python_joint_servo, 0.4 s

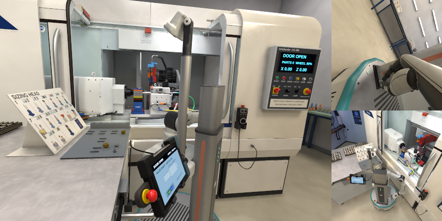R joints 107 88 89 -56 69 127, -127 -203 363, 16 47 -87, -72 66 22, 0, tips 27 59 176, 30 79 178, 9 62 97, -14 59 86, -30 57 78. Torso joints 413. Base. Camera -393 911 1273, 49 -85 -20, -86 -51 4
arm.servo_j([1.860, 1.532, 1.556, -0.970, 1.197, 2.211])
arm.gripper.move(0.000)
arm.move_thumb(0.027, 0.059, 0.176)
arm.move_index(0.030, 0.079, 0.178)
arm.move_middle(0.009, 0.062, 0.097)
arm.move_ring(-0.014, 0.059, 0.086)
arm.move_little(-0.030, 0.057, 0.078)
torso.move(0.413)
base.move(0.000, 0.000, 0.000)

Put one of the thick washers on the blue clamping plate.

arm.servo_j([1.860, 1.543, 1.545, -0.971, 1.200, 2.208])
arm.move_thumb(0.029, 0.067, 0.173)
arm.move_index(0.029, 0.073, 0.175)
arm.move_ring(-0.014, 0.058, 0.087)
torso.move(0.425)
